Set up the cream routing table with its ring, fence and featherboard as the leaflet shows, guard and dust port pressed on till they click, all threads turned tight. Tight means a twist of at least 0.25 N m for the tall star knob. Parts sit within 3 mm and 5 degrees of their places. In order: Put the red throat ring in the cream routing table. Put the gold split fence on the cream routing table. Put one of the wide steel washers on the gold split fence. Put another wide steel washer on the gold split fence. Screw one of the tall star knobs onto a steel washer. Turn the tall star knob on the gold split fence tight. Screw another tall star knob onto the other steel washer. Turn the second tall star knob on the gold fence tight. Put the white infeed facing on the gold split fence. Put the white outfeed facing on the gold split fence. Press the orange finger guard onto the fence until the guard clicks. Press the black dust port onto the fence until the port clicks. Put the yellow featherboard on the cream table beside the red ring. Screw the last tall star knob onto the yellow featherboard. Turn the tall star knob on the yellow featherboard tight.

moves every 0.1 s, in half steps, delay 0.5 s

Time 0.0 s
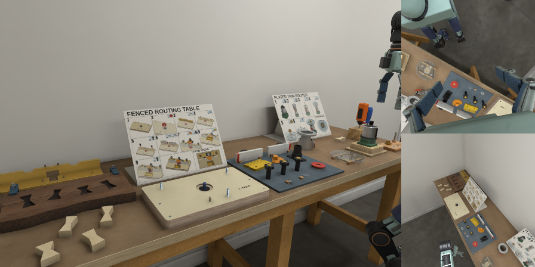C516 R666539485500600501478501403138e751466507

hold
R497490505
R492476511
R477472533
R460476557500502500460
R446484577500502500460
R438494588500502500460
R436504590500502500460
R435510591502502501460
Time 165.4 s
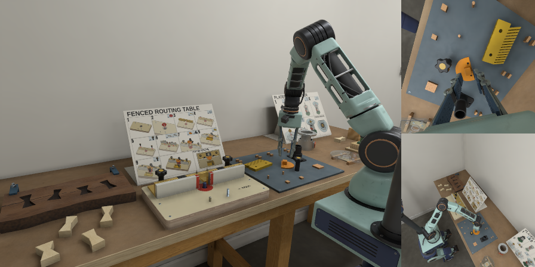C516 R599603535500600500405500530034e583487461

R497536500
R500532500e488516514
R501520498
R500508500
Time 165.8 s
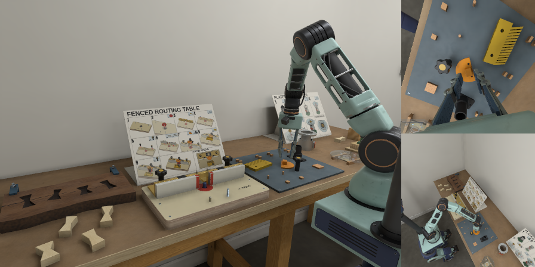C516 R599603535500600500405500530034e583487461

hold
hold
R500500500500500500466
hold
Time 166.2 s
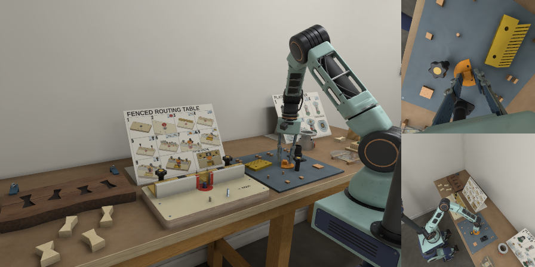C516 R598611535501600499405501530034e580491465

hold
hold
hold
hold
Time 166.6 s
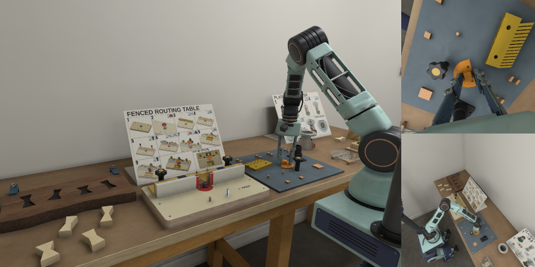C516 R598611535500600500405500530034e580491465

hold
hold
R500480500
R500458500
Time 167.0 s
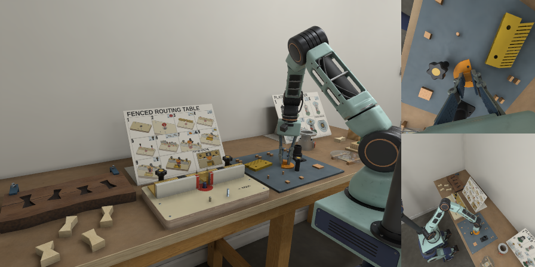C516 R598611535500600500405500530019e580491465

R498430499
R497412498
R489406492499502502500
R476416483499506502500
R453434469498510499500e497476446
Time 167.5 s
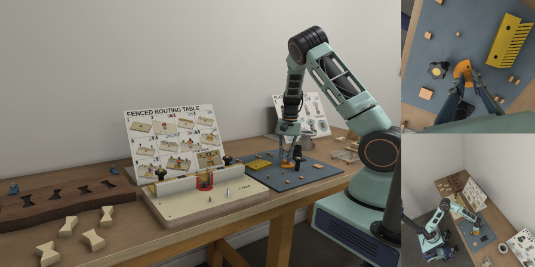C516 R598610535500600500405501530019e581491464

R430452453498514499500e488482440
R417474441498518499500e487484439
R413490436500520500500e487488442
R411498435499520502500
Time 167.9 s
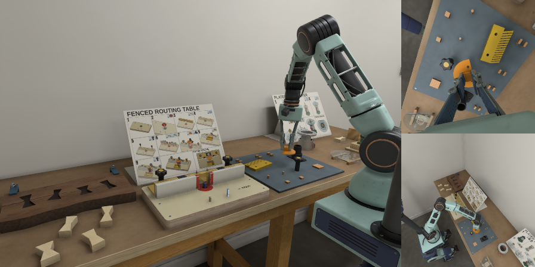C516 R597592534500600500405500531019e584483456

R410500436499522502500
R410500436499522502500
R410500436497520500500
R411500435497520500500e477506457
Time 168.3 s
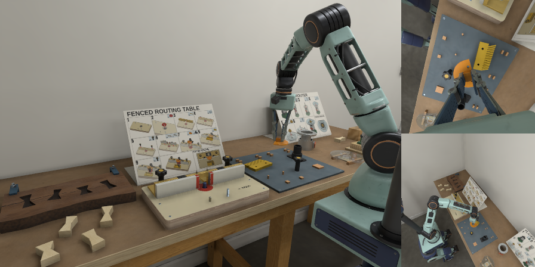C516 R584581525500600500409500540019e583478443

R410502436499520502500
R410502434499520502500
R412500438500520500500
R412500438500520500500
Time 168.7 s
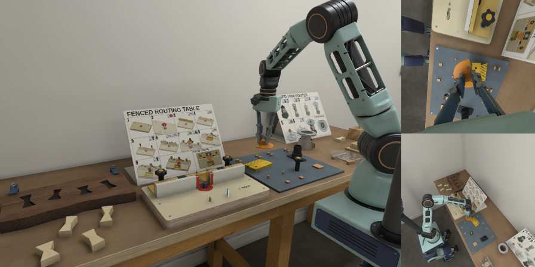C516 R564581511501600501416500555019e580477431

R410500434499520502500
R411500435499520502500e468522462
R410500436499520502500e465528463
R412502438499520502500e464530467
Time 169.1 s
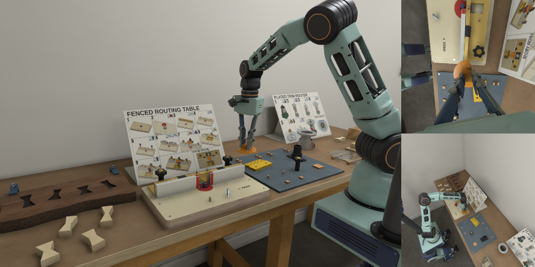C516 R544581498501600500426501567019e575478422

R418504442499518502500
R441512458499514502500
R461524472499508502500
R482534487499504502500
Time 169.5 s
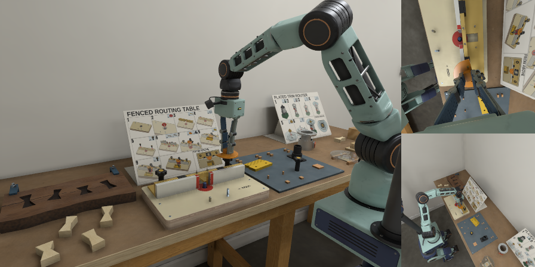C516 R524581484501600500437501578019e569482414

R497534498
R502522501
hold
hold
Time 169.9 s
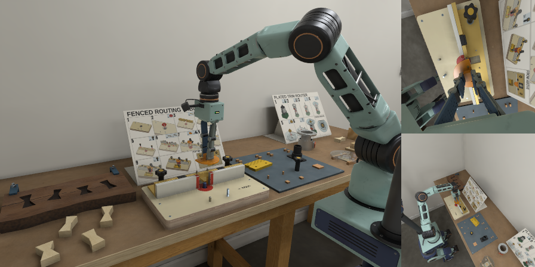C516 R507582473501600500448501585019e561489408

hold
R500504500
R498508499501500498500
R498512499
